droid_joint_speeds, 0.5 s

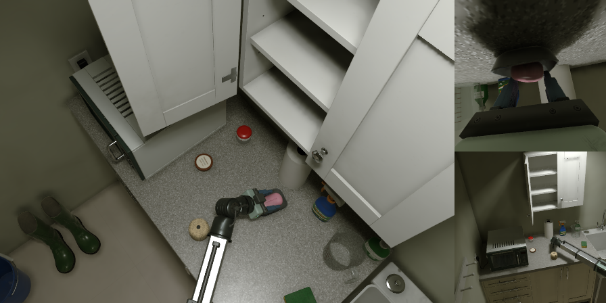R joints 10 95 191 181 -46 -62 61, 993 -303 42, 40 -72 -57, 87 49 0, 53. Camera 529 -176 1354, 44 4 -90, 10 -99 1

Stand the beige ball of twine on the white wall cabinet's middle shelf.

[0.00, 0.03, 0.001, 0.001, 0.01, -0.03, -0.03, 0.28]
